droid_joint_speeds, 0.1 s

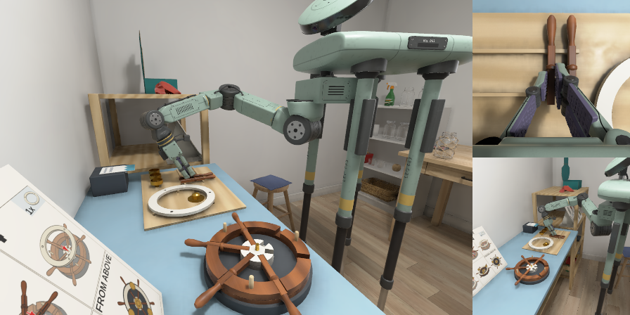R joints 49 110 -105 92 120 -101 21, 664 -76 842, -45 -13 -88, -28 96 0, 11. Torso joints 607. Base. Camera 577 770 1144, -13 -95 -28, -99 13 0

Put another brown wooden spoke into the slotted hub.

[0.01, 0.05, 0.05, -0.01, 0.04, -0.06, -0.01, 0.95, 0.001, 0.000, 0.000, 0.00]
